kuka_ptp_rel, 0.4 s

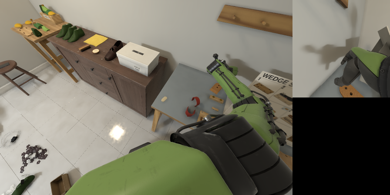R joints 3 63 75 -84 129, 382 -750 116, 29 -54 -79, -60 -75 28, 34, tips 15 13 124, 15 81 125, 6 43 74, -10 40 66. Torso joints 676. Base. Head -22 58. Camera 114 -26 617, 49 -20 -85, -38 -93 0

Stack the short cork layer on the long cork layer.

PTP_REL {A1 16.89, A2 -5.96, A3 -16.72, A4 -10.33, A5 1.98}
